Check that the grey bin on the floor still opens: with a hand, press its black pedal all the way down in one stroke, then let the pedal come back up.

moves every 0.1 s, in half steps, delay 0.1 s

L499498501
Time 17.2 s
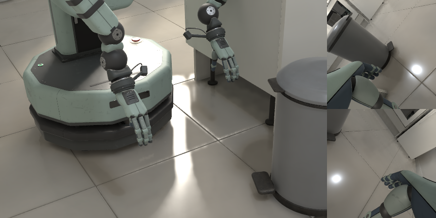C530 R477671518500600500548500412081t513490603i518589604m503590605r489590602e433562535 L541677608500600500452500587081t513510603i518411604m503411605r489410602e554575613

Lt506497501i500497499m500499500
R499498501 Lt531478501i501492497m500492499r500497499
Lt549452489i503479488m500481496r499489496
Lt543430472i504473481m500470487r497477487
Lt510425460i504477481m500471483r496474483
Lt489446469i502486486m500484489
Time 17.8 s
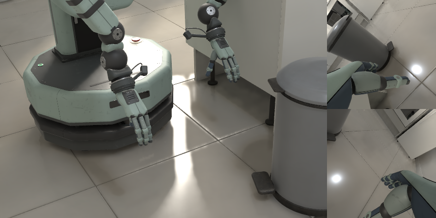C530 R477671518500600500548500412081t513490603i518589604m503590605r489590602e433562536 L540677608500600500451500587065t562469595i520392594m503391601r488399598e554575613

Lt483471483i501497497m500492493r499492493
Lt493492495i499501501m500498498r500497497
Lt495504504i494522517m500519512r500508507
Lt492517510i492550524m500560514r502542517
Lt483528509i494568517m501583487r505577500
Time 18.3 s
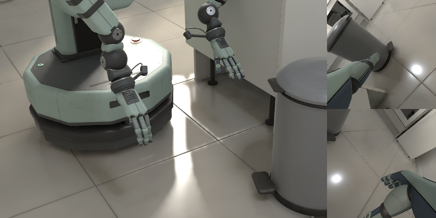C530 R477671518500600500548500412081t513490603i518589604m503590605r489590602e433562535 L540677608500600500451500587022t551417566i520386589m503378592r486381585e554575613

Lt474536501i497554506m502566462r505573467
Lt477531495m502532463r503543455
Lt484521494i501511498m501507482
Lt492509496i500503499m500502494
Lt496504498i500503499m500500496
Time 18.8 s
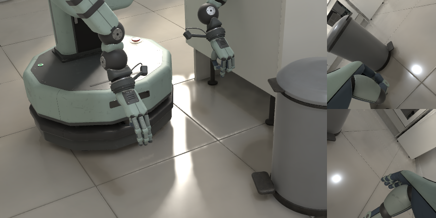C530 R477671518500600500548500412081t513490603i518589604m503590605r489590602e433562535 L540677608500600500452500587000t523458570i514454606m505463566r491466559e554575613

L502500490t498502499i500503499
L506500472499498499500
L508500451
L509502435499496496500t499500500
L511502428497492494500i500499500
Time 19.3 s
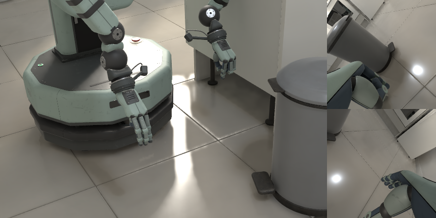C530 R477671518500600500548500412081t513490603i518589604m503590605r489590602e433562535 L541677602500600499451501587000t518463568i514460605m505463562r491466556e550572606

L511502425496490493500e432464438
L510502424494488491500e444466457
L510504424493486490500e457476470
L510504424493484490500i500499500e476488484
L510504424492482489500e494504494
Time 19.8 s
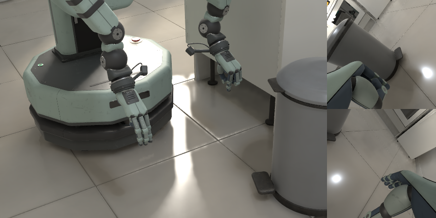C530 R477671518500600500548500412081t513490603i518589604m503590605r489590602e433562536 L544679582506600495444508582000t518463568i515461604m505463562r491466556e534564592

L511502422490480487500i500499500
L511504422490480487500i500499500
L511504422489478486500
L511504422487478484500i500499500
L511504420487476484500
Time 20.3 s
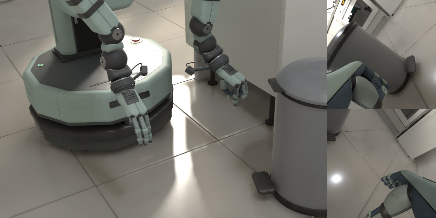C530 R477671518500600500548500412081t513490603i518589604m503590605r489590602e433562536 L547680558519597487430523568000t518463568i515462604m505463562r491466556e532573588

L511504420486474483500i499498501
L514504422486472483500
L515506424485472481500
L517506428486474483500
L518506438487476484500
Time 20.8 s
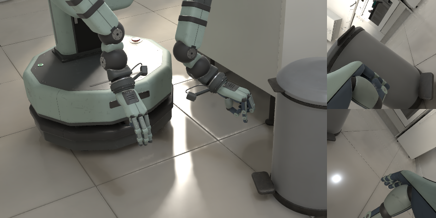C530 R477671518500600500548500412081t513490603i518589604m503590605r489590602e433562536 L551682540535592483421539548000t518463568i515461604m505463562r491466556e524586583

L520502452487480487500
L517502466490486490500
L512500480494492494500
hold
L501496499499500499500
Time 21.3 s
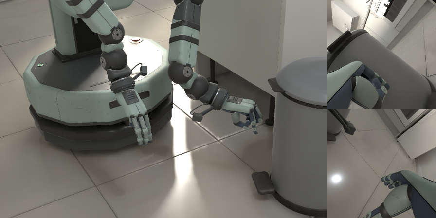C530 R477671518500600500548500412081t513490603i518589604m503590605r489590602e433562536 L556683529546587482419550532000t518463568i515461604m505463562r491466556e514599580

hold
L500498500
hold
R500500500 L500500500
R500508500e500512500 L500508500e503512503
R500522500e500526500 L499522501e503526503
R499538501e500540500 L500536503e501540501
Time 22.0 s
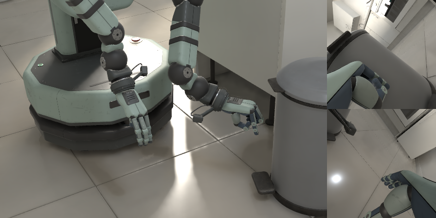C530 R477672518500600500548500412081t513490603i518589604m503590605r489590602e433562535 L556684528547586482419550531000t518463568i515461604m505463562r491466556e513601580

R499548501e501550499 L501548501e499550501
R499554501e503556497 L500554500e496558501
R500550500e501554499 L500550500e496554501
R500546500e501550499 L499546501e497550500
R500540500e500544500 L500540500e500544500
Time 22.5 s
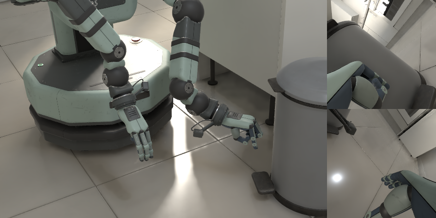C530 R477684518500600500548500412081t513490603i518589604m503590605r489590602e433575535 L556697529547586482419550531000t518463568i515461604m505463562r491466556e513613581

R500542500e500544500 L500540500e500546500
R501540501e500544500 L500540500e500544500
R501540501e500544500 L499540501e500544500
R500532500e497538500 L500532500e503538500
R499520499e497526500 L500520500e504524499
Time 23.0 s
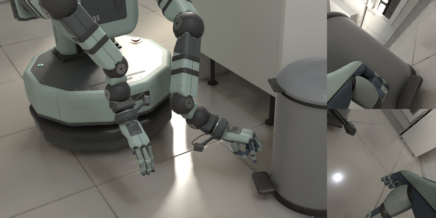C530 R477697518500600500548500412081t513490603i518589604m503590605r489590602e433588535 L556709529547586482419550531000t518463568i515461604m505463562r491466556e513626581

R500506500
hold
hold
hold
hold
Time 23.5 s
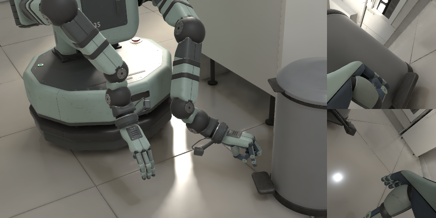C530 R477698518500600500548500412081t513490603i518589604m503590605r489590602e433589535 L556711529547586482419550531000t518463568i515461604m505463562r491466556e514627581

L501506504
L506524509
L507538510
L504540507
L501536504
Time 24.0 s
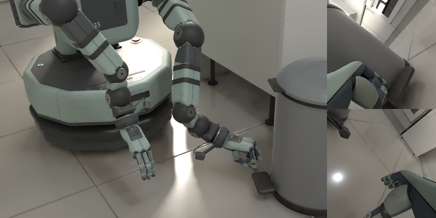C530 R477698518500600500548500412081t513490603i518589604m503590605r489590602e433589535 L557716530547586482419550531000t518463568i515461604m505463562r491466556e513631582

L501532501
L500532500
L499534499
L496544501i500498501
L496544504
